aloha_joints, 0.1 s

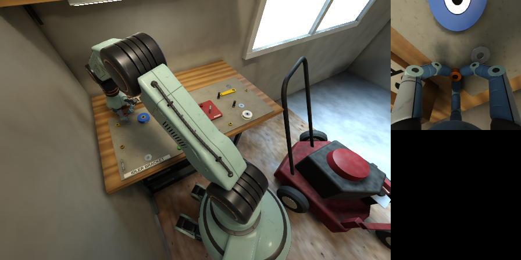R joints 16 37 74 3 59 -91, 559 -160 9, 0 -1 -100, 27 96 0, 18, tips 0 -18 133, 15 8 133, -14 8 133. Torso joints 193. Base. Camera 10 144 574, 27 -54 -80, -90 -44 0
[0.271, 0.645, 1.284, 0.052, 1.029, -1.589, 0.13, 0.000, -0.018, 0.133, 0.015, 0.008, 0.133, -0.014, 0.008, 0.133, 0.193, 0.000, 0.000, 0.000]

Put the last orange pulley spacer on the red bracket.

[0.271, 0.645, 1.284, 0.052, 1.029, -1.589, 0.02, 0.000, -0.016, 0.131, 0.011, 0.006, 0.130, -0.010, 0.006, 0.129, 0.193, 0.000, 0.000, 0.000]
